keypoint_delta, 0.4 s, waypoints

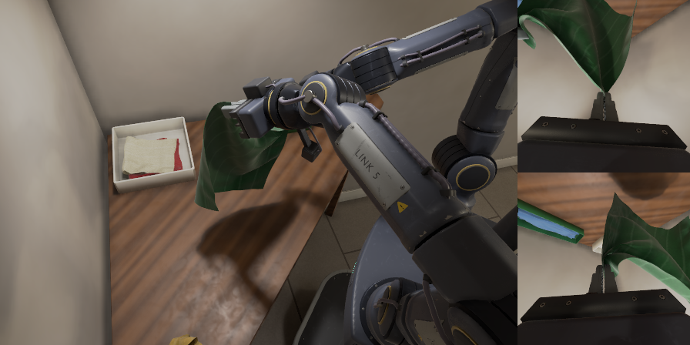R 86 565 637, -64 71 31, -49 -6 -87, 3. L -31 443 490, -63 56 54, -65 0 -76, 2. Base. Camera 889, 3 78 62, 100 -4 0

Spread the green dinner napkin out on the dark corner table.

R501500500519501538478497462 L499500500499501496504501503 B500500500
